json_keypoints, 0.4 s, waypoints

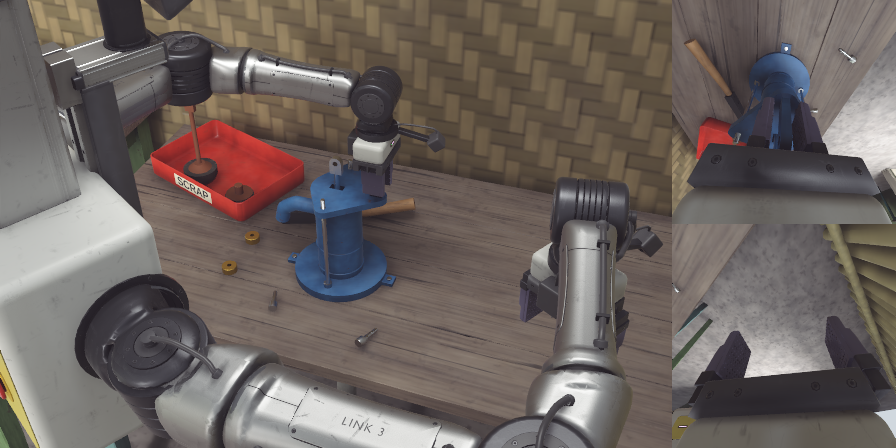R 461 -401 357, 0 0 -100, 0 -100 0, 94. L 605 118 226, 0 0 -100, -87 -49 0, 26. Base. Camera -169 -809 1083, 47 63 -62, 79 -62 -4
{"right": {"points": [461.0, -400.5, 476.9, 460.9, -343.7, 356.8, 461.0, -457.7, 357.0]}, "left": {"points": [605.4, 117.5, 345.9, 585.1, 106.6, 225.9, 625.1, 129.3, 225.9]}, "base": [0.0, 0.0, 0.000]}

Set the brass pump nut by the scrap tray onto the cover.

{"right": {"points": [461.0, -400.5, 477.1, 460.9, -343.6, 357.0, 461.0, -457.6, 357.2]}, "left": {"points": [604.6, 118.4, 383.1, 584.3, 107.4, 263.1, 624.2, 130.4, 263.0]}, "base": [-0.1, 0.0, 0.000]}
